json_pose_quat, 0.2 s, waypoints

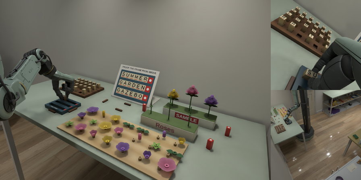R 192 399 41, -1 2 -100, 77 64 1, 2, tips 19 40 148, 22 69 150, 8 53 76, -14 51 68. Camera 351 -544 445, 22 90 -38, 97 -23 3
{"arm": {"position": [0.192, 0.399, 0.041], "rotation": [0.008, -0.425, -0.905, -0.010], "gripper": 0.002, "thumb": [0.019, 0.040, 0.148], "index": [0.022, 0.069, 0.150], "middle": [0.008, 0.053, 0.076], "ring": [-0.014, 0.051, 0.068]}}

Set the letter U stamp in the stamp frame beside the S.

{"arm": {"rotation": [0.002, -0.426, -0.905, -0.011], "gripper": 0.007, "thumb": [0.019, 0.035, 0.149], "index": [0.021, 0.073, 0.151], "ring": [-0.013, 0.051, 0.068]}}
